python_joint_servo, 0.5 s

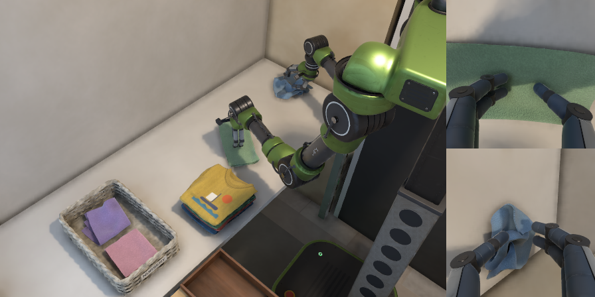R joints 22 12 96 0 -108 -18, 586 -397 922, 64 -4 -77, 77 -6 64, 33, tips 0 -26 146, 12 24 147, -12 24 147. L joints -22 17 77 14 -57 158, 589 -9 845, -1 1 -100, 76 -65 -1, 37, tips 0 28 146, 12 -27 147, -12 -26 147. Torso joints 687. Base. Camera -140 978 2050, 44 -54 -72, -77 -64 1
right.servo_j([0.389, 0.201, 1.683, 0.005, -1.887, -0.315])
right.gripper.move(0.033)
right.move_thumb(0.000, -0.026, 0.146)
right.move_index(0.012, 0.024, 0.147)
right.move_middle(-0.012, 0.024, 0.147)
left.servo_j([-0.387, 0.304, 1.336, 0.238, -0.989, 2.757])
left.gripper.move(0.037)
left.move_thumb(0.000, 0.028, 0.146)
left.move_index(0.012, -0.027, 0.147)
left.move_middle(-0.012, -0.026, 0.147)
torso.move(0.687)
base.move(0.000, 0.000, 0.000)

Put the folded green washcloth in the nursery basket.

right.servo_j([0.388, 0.203, 1.681, 0.005, -1.887, -0.314])
right.move_middle(-0.012, 0.025, 0.147)
left.servo_j([-0.387, 0.306, 1.319, 0.240, -0.975, 2.753])
left.gripper.move(0.028)
left.move_thumb(0.000, 0.021, 0.143)
left.move_index(0.012, -0.020, 0.145)
left.move_middle(-0.012, -0.021, 0.145)
